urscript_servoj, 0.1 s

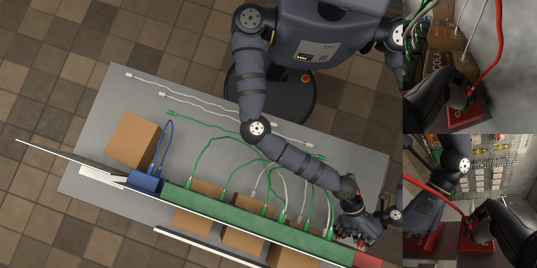R joints 85 -4 -88 60 36 -34 6, 711 190 246, 75 -1 -66, 24 93 26, 4, tips 16 34 124, 16 61 125, 6 45 63, -10 43 56, -22 42 51. L joints 65 36 -71 56 119 -49 -122, 710 190 71, 65 -17 -74, 25 97 0, 5, tips 16 -32 124, 16 -60 125, 6 -46 62, -10 -43 55, -22 -42 50. Torso joints 607. Base. Camera 584 -311 1345, -16 -3 -99, -8 100 -2
servoj([1.4893, -0.0710, -1.5345, 1.0502, 0.6221, -0.5997, 0.0996]) # right
rq_move(245) # right
set_thumb([0.016, 0.034, 0.124]) # right
set_index([0.016, 0.061, 0.125]) # right
set_middle([0.006, 0.045, 0.063]) # right
set_ring([-0.010, 0.043, 0.056]) # right
set_little([-0.022, 0.042, 0.051]) # right
servoj([1.1334, 0.6204, -1.2401, 0.9844, 2.0752, -0.8576, -2.1297]) # left
rq_move(241) # left
set_thumb([0.016, -0.032, 0.124]) # left
set_index([0.016, -0.060, 0.125]) # left
set_middle([0.006, -0.046, 0.062]) # left
set_ring([-0.010, -0.043, 0.055]) # left
set_little([-0.022, -0.042, 0.050]) # left
set_torso([0.607])
set_base([0.000, 0.000, 0.0000])

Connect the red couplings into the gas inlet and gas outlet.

servoj([1.4885, -0.0725, -1.5379, 1.0274, 0.6331, -0.5734, 0.0788]) # right
rq_move(255) # right
set_thumb([0.019, 0.061, 0.112]) # right
set_index([0.021, 0.034, 0.113]) # right
set_little([-0.021, 0.041, 0.052]) # right
servoj([1.1367, 0.6003, -1.2324, 0.9473, 2.0813, -0.8740, -2.1547]) # left
rq_move(255) # left
set_thumb([0.017, -0.046, 0.119]) # left
set_index([0.018, -0.047, 0.120]) # left
set_base([0.000, 0.000, 0.0003])
